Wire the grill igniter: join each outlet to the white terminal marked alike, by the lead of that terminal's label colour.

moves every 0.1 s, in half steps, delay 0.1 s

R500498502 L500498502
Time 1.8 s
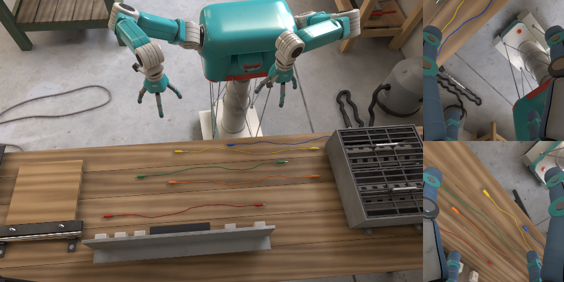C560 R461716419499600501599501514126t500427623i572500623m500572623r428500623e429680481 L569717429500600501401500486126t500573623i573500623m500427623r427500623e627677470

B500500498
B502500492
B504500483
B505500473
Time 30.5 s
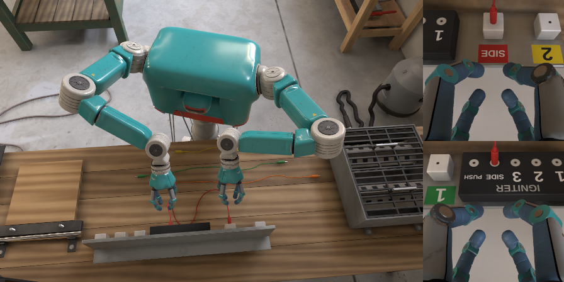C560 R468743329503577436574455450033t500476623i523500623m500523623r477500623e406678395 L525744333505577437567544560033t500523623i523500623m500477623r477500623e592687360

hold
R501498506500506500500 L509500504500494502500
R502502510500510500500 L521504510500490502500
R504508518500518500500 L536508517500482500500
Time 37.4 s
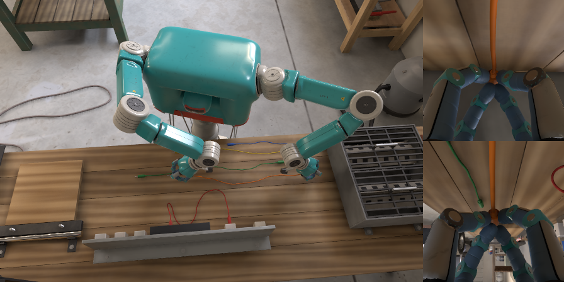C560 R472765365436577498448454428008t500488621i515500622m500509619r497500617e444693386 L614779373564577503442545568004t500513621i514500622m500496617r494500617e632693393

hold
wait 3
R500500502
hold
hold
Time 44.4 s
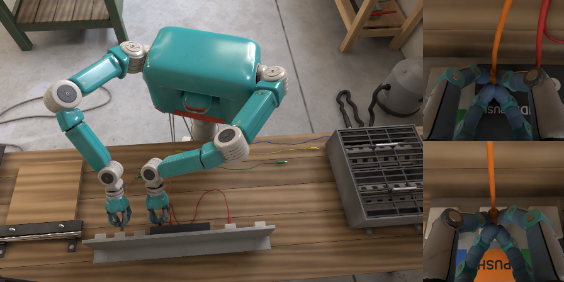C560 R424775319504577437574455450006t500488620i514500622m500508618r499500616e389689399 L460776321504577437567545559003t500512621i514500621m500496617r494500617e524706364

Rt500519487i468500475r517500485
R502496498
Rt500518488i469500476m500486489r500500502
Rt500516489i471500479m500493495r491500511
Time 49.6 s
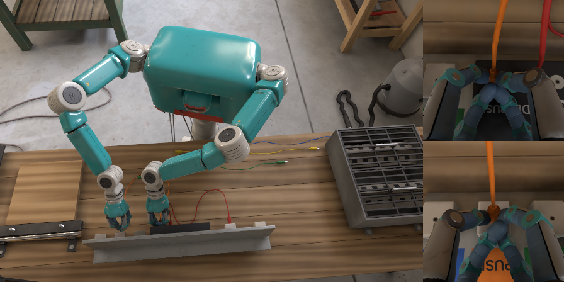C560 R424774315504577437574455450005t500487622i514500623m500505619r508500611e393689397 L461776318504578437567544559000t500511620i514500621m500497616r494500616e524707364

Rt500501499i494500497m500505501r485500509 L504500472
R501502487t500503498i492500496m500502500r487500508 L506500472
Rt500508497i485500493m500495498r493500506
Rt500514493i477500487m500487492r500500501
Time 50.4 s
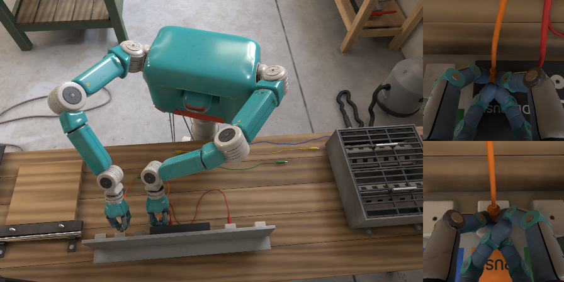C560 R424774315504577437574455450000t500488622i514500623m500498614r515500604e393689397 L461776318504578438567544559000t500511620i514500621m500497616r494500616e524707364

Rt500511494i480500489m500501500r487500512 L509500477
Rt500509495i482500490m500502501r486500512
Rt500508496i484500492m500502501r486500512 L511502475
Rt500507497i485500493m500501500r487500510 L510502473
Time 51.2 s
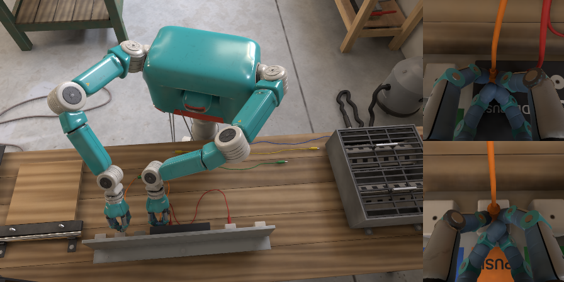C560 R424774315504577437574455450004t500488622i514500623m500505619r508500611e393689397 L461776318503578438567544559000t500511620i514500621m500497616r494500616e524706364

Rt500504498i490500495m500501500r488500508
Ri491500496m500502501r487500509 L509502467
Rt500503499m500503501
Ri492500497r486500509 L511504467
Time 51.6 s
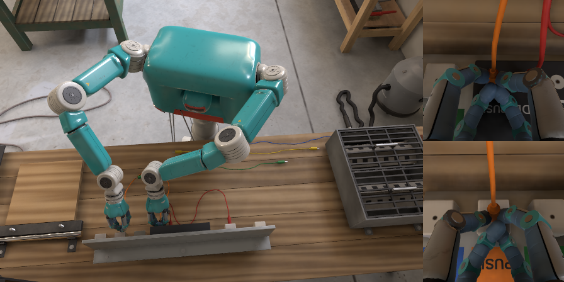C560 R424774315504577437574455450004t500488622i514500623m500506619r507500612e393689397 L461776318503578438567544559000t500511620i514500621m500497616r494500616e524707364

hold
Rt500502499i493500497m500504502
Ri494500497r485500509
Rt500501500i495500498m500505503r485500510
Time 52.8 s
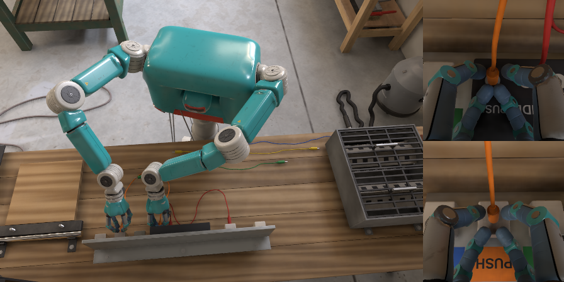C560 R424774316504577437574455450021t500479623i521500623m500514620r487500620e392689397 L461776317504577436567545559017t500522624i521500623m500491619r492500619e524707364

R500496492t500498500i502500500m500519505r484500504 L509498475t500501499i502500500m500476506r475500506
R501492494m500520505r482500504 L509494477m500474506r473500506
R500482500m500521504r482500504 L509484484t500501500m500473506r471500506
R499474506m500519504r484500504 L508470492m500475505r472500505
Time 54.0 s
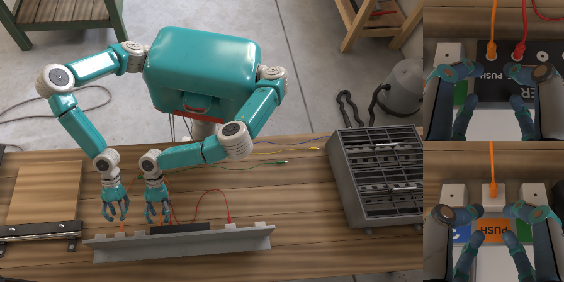C560 R423762325504577436574455450033t500477623i523500623m500524623r476500623e386678406 L461764324504577436567545559043t500524623i523500623m500467625r466500626e526697364

Lm500507498r508500498
B496500504
B483500514
Lm500501500 B468499528
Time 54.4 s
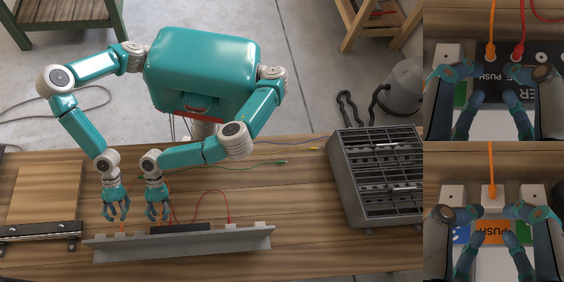C560 R424762325505577437574455450033t500477623i523500623m500524623r476500623e386678406 L462765325505577437566545560034t500524623i523500623m500476623r476500623e526697365

B457499538
R503492506 L503492508 B454501541
R500500498 B459502542
B471503538
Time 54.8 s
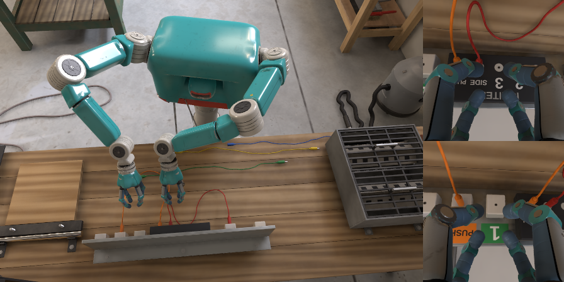C560 R438761338510577437578455457033t500477623i523500623m500524623r476500623e393678414 L476764341510577437561545565033t500523623i523500623m500477623r476500623e535697384

B486503528
hold
R498500498 L498502496
L496498502
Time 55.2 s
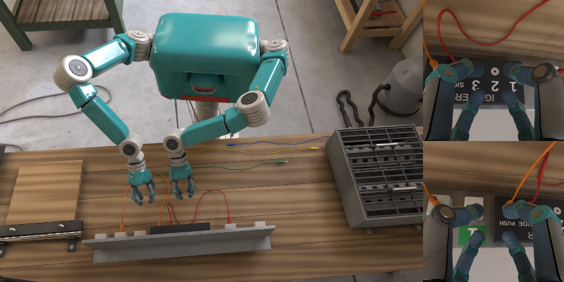C560 R447762339513577438580455461033t500477623i523500623m500524623r476500623e398678414 L484765344514577438557545568033t500523623i523500623m500477623r477500623e542697393

hold
hold
hold
hold
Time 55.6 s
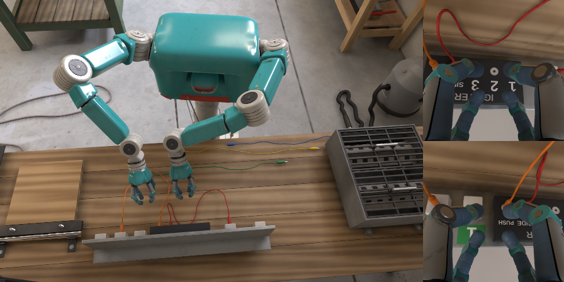C560 R447762340513577438580455461033t500477623i523500623m500524623r476500623e398678414 L484764344514577438557545568033t500523623i523500623m500477623r477500623e542697394

hold
hold
R500498504500504500500 L508498505500496500500 B500500500
R499500508500510500500 L519500509500492500500
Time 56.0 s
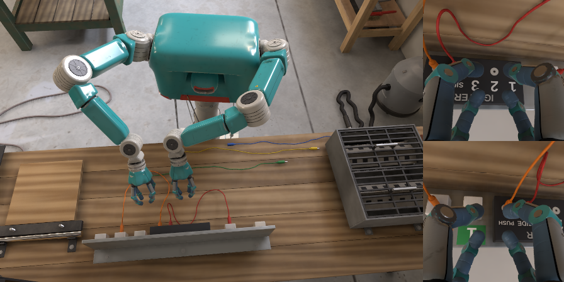C560 R447762340513577438580455461033t500477623i523500623m500524623r476500623e398678414 L484765344514577438557545569033t500523623i523500623m500477623r477500623e542697394

R499500514500518500500 L535500516500486500500
R497500520500524500500 L548500523500478500500
R498504526500530500500 L558500526500472500500
R498506528500536500500 L566502530500470500500
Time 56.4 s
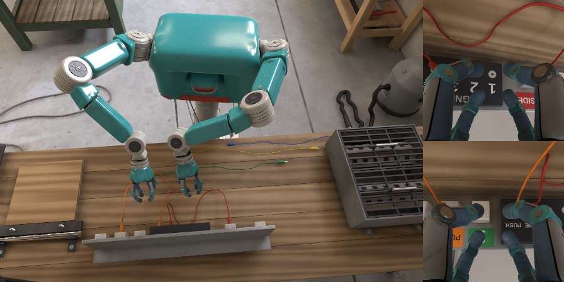C560 R446763343504577437573455449033t500477623i523500623m500524623r476500623e398679413 L493765348522577440548545576033t500523623i523500623m500477623r477500623e545696393

R496506528500538500500 L572504531500468500500
R496506530500536500500 L574504533500466500500
R496506530500536500500 L572504533500466500500
R496506528500538500500 L572504533500466500500
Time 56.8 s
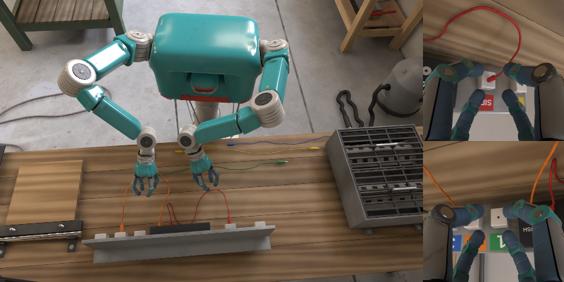C560 R445764349487577438557454431033t500477623i523500623m500524623r476500623e401680411 L509767355536577447528545585033t500523623i523500623m500477623r477500623e553694391

R498506528500538500500 L574504533500466500500
R498506528500536500500 L574504531500466500500
R496506528500536502500 L574504531500466500500
R496506528500538502500 L572504531500466500500
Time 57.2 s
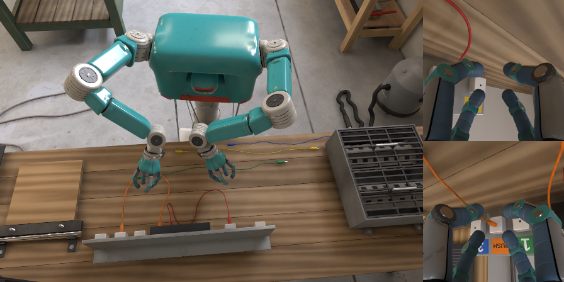C560 R444766355470577444535454418033t500477623i523500623m500524623r476500623e406681408 L525768362548577458505545589033t500523623i523500623m500477623r477500623e562693389

R496506528500538500500 L574504531500466500500
R496506528502536500500e525504490 L574502531500466500500
R496506528502536500500 L574504533500466500500
R496504528500538500500 L574504533500466500500
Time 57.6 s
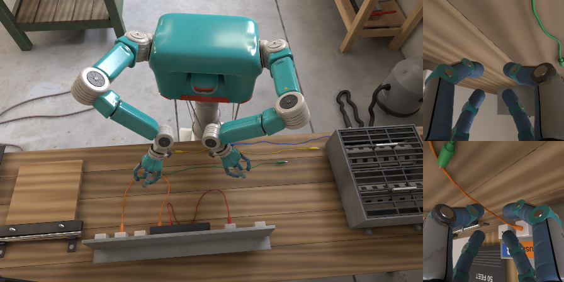C560 R442768361455577455512455412033t500477623i523500623m500524623r476500623e412683406 L542769369557577471483545587033t500523623i523500623m500477623r477500623e572693389

R496506526500538500500 L574504531500466500500
R494506526500536500500 L574504531500466500500
R494506528500536500500 L574504531502466500500
R494506528500538500500 L574504531500468500500
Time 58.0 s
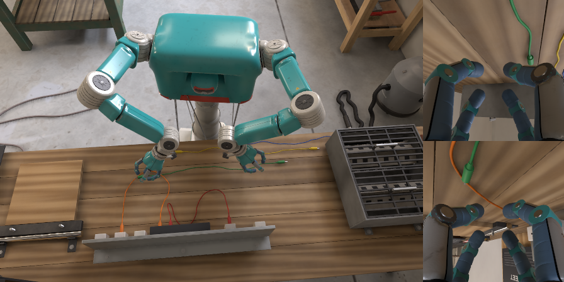C560 R441770367444577469487454412033t500477623i523500623m500524623r476500623e416685404 L558771377562577487461545580033t500523623i523500623m500477623r477500623e585693390

R496506526500538500500 L572504531500468498500
R496506526500536500500 L570506529500468498500
R496510524500532500500 L562510526500472500500
R495516522502528502500 L554514522500478500500e539502515
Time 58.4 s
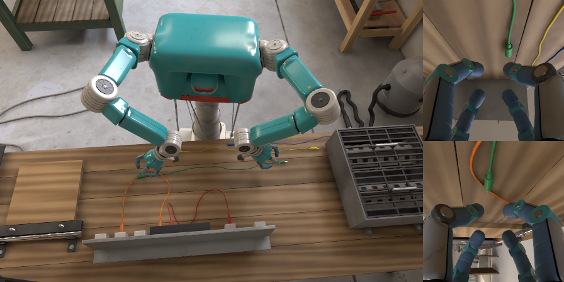C560 R439772373438577485463454419033t500477623i523500623m500524623r476500623e418688402 L574772383564577502443546568033t500523623i523500623m500477623r477500623e598694393

R497520516502522502500 L539518515500482500500
R497520510500514500500 L523518510500488500500
R498518506 L512516505
R500514504 L504510502
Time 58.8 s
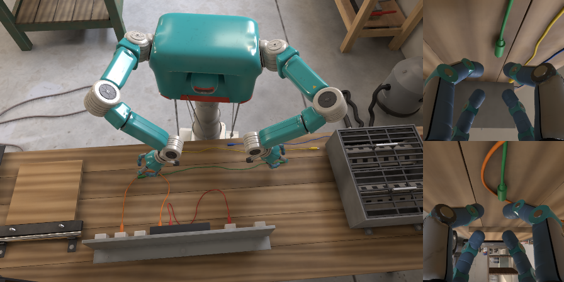C560 R439777376436577495452455425033t500477623i523500623m500524623r476500623e419693401 L581777387564576510436546562033t500523623i523500623m500477623r477500623e605695396

R500506502500500500500 L500504502
L498500502
hold
hold
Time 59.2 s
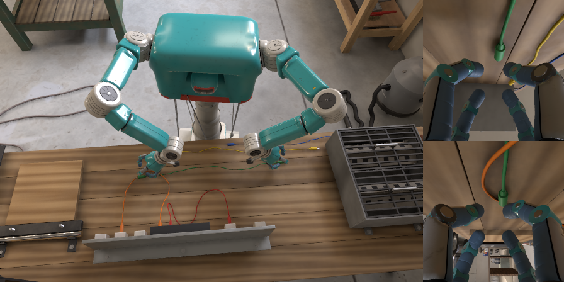C560 R439778376436577495452455425033t500477623i523500623m500524623r476500623e419694401 L581778387564576510436546562033t500523623i523500623m500477623r477500623e605696395

R496502498500498500500 L504504506
R489508493500496500500 L507512508500502500500
R481516489500494500500 L511520511500504500500
R479522485498492500500 L513526513500506500500
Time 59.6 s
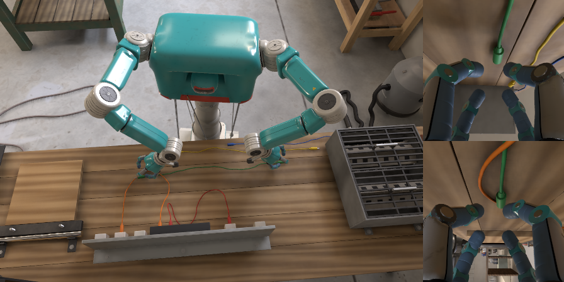C560 R437780375436577494453455424033t500477623i523500623m500524623r476500623e419695401 L582780388564576509436546562033t500523623i523500623m500477623r477500623e605697395

R483524489 L513528513
R490522495500496500500 L507524508
R496514498 L502516504
R500508500t500505500i496500500m500496500r504500500 L500508502t500495500i495500500m500504500r504500500
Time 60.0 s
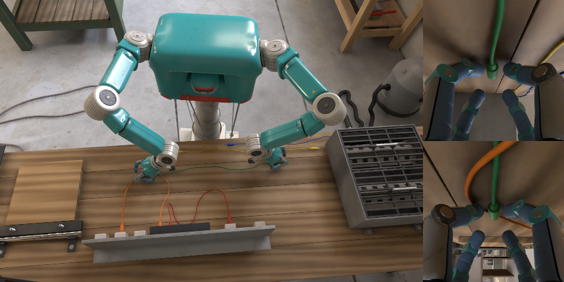C560 R434785372436577491456455422033t500477623i523500623m500524623r476500623e417698401 L584786389564576508438545564033t500523623i523500623m500477623r477500623e606701395

R500504502t500505500i495500500m500495500r505500500 L500504502t500495500m500505500r505500500
R500506502t500505500i495500500m500495500r505500500 L502504500t500496500i494500500m500505500r505500500
R500506500t500504500i495500500m500495500r505500500 L502504500t500496501i495500500m500505500r505500500
R500506502t500503500i496500500m500495500r505500500 L500504502500502500500t500497501i496500500m500505500r505500500
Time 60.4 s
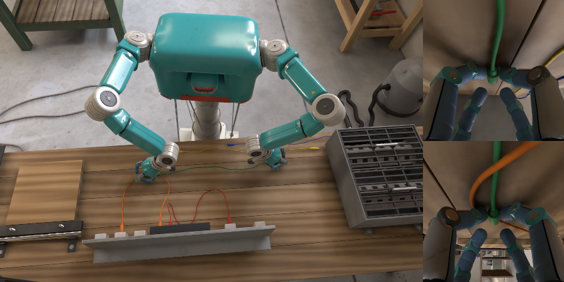C560 R434786372436577491457455422022t500483623i518500623m500519623r481500623e417699400 L584787389564577508438545564022t500517622i518500623m500481623r481500623e606702395

R500506502t500504499i493500498m500492497r508500497 L500506502t500493496i487500493m500513493r514500493
R502506502t500514492i478500487m500478487r522500487 L498506500t500484489i474500482m500525483r525500483
R502508502t500523485i467500476m500468476r532500476 L498506500t500481486i469500477m500528478r528500478
R502504502t500524484i466500474r528500478 Lt500481487i470500478m500521484r521500484
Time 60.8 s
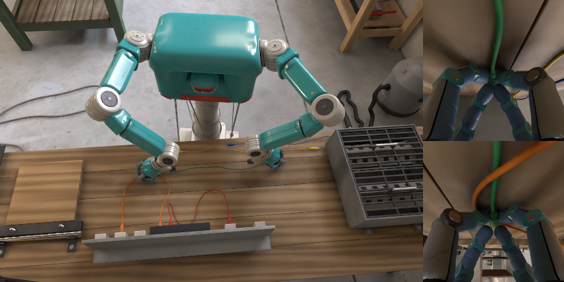C560 R435787372436577490457454422007t500486622i514500622m500507618r493500618e418700400 L584788389564576507438546564006t500513621i514500621m500494617r495500617e605702395

R502496502m500478482r521500483 L498496502t500480486i469500476m500521484r519500485
R502488502m500478483 L498486502
R504470502t500521486i468500476m500479484r519500485 L496468500r519500485
R506456504t500516490i474500483m500485490r513500491 L494456500t500485491i475500483m500515490r513500491
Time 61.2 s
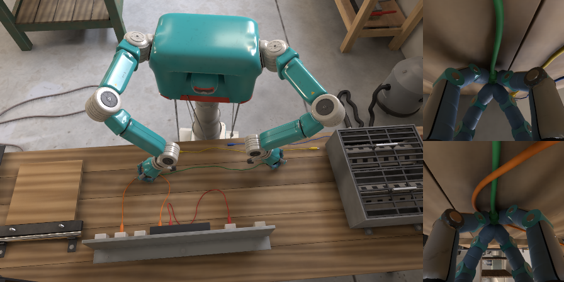C560 R435786372436577491457455422005t500488621i514500622m500506617r496500617e418699400 L583786389564577507438545564005t500513621i514500621m500494617r496500616e605702395

R506458504t500514492i478500487m500488493r510500494 L494460502t500487492i477500486m500512492r511500493
R506470502m500489493 L494470502
R504484502 L496482500
R500492502t500508496i486500493m500496498r503500499
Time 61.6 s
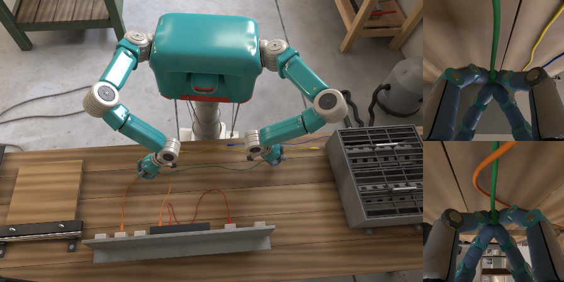C560 R436778372436577491457455422006t500487622i515500622m500506618r495500618e417694401 L582779389564577507438545564005t500513621i515500622m500494617r495500617e606697396

Rt500507496i487500493m500497498r502500499
Ri487500494m500497499
Rt500507496i488500494m500498499r501500499
R502496498500496500500i489500495 L492496499500504500500
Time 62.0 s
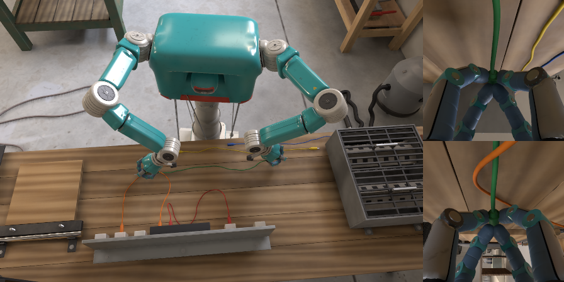C560 R436778373436577491457455422008t500486622i515500623m500507619r494500619e417694401 L582779389564577507438545564005t500513621i515500622m500494617r495500617e606697396

R504494494500490500500 L481494491500510500500
R503492488498484500500i488500494m500497498 L467490482500518500500
R505488484500478500500 L452488475500524500500
R507486478500472500500 L440486468498530500500
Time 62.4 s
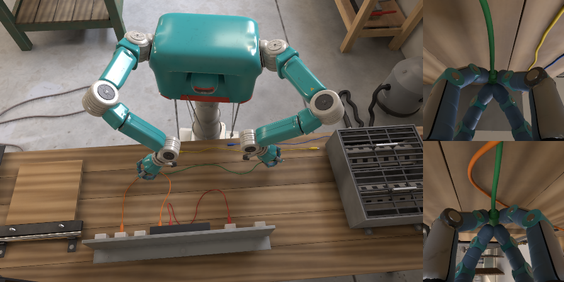C560 R437777370437577485464454419008t500486622i515500623m500507619r493500619e417693401 L577778386564577501445545570005t500513621i515500622m500494617r495500617e603697394

R506486474500468500500 L431484463498536500500
R506484474498466500500t500508496m500496498r503500498 L429484463500538500500
R506484472498464500500 L429484463500538500500e441488488
R506484472500464500500e494482506 L429484463500538500500
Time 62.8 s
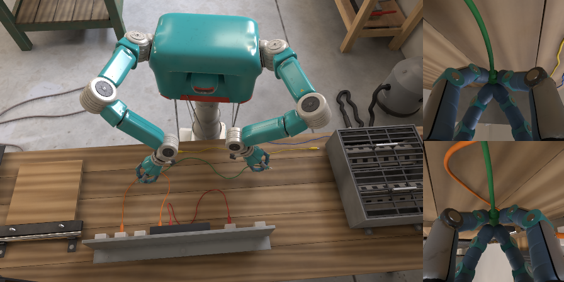C560 R439775364443576470485454412008t500486622i515500623m500507619r493500618e416690402 L562775377562577484465545582005t500513621i515500622m500494617r495500617e591696390

R506484472500464500500 L429484461498538500500
R508482471500464500500 L429484461498538500500
R506484472500464500500 L431484461500538500500
R506482472498466500500 L431484461500538500500
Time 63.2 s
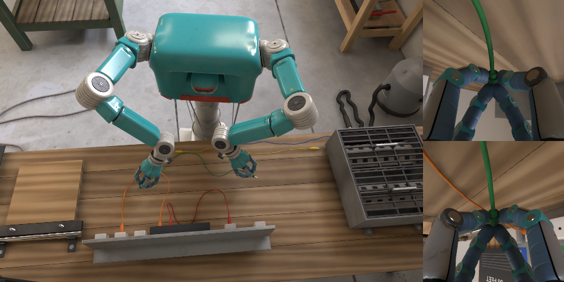C560 R440772357453577456509455411008t500486622i515500623m500507619r493500618e414686404 L546773367555577467490546588005t500513621i515500622m500494617r495500617e579694389

R506484472498466500500 L429484463500538500500
R506484472500464500500 L431484463498538500500
R506484472500464500500 L431484461498538500500
R506482470500464500500i487499493 L431484461500540500500
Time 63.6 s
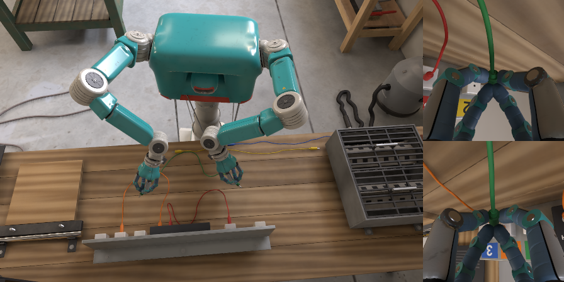C560 R442769350466576445532455417008t500486622i515500623m500507619r493500618e410684406 L531770358543577452516546588005t500513621i515500622m500494617r495500617e570693389

R506482470500464500500 L431484461500538500500
R506482470498464500500 L431484461500538500500
R506484472498464498500 L431484463500538500500
R506484472500466500500 L431484463498538500500
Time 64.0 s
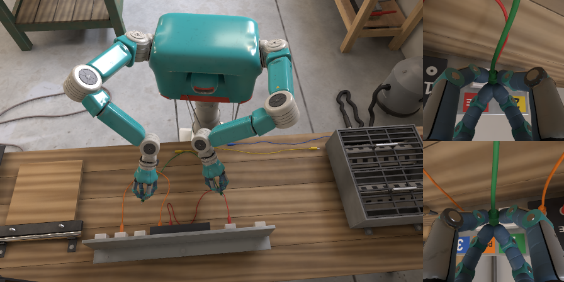C560 R444766342482576438554454429008t500486622i515500622m500507619r493500618e405683408 L515767348528577442540545580005t500513621i515500622m500494617r495500617e564692389

R504484470500468500500t500509496i487499494 L433484460498538500500
R506486468498468500500i487499494 L437486458500536500500
R504490468498472500500i487499494 L445488458500532500500
R504494472500480500500i487499494 L457494463500524500500
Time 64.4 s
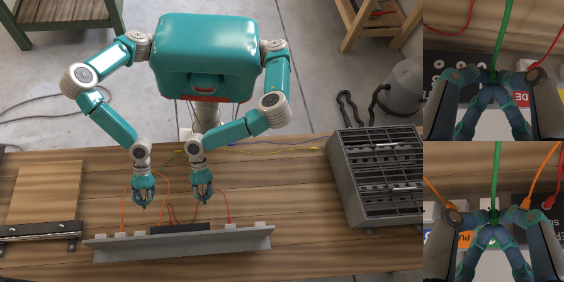C560 R445763335498576435569454444008t500486622i515500623m500507619r493500618e402682410 L501765339511577437560545566005t500513621i515500622m500494617r495500617e558693390

R504496474500486500500t500508496i488499494m500497499r502500499 L472496468500516500500
R503498480500492500500t500507496i489498494m500498499 L486498477500510500500
R501498488i489498495r501500500 L497500484i476499484
R502498496t500507497i490498495m500499499
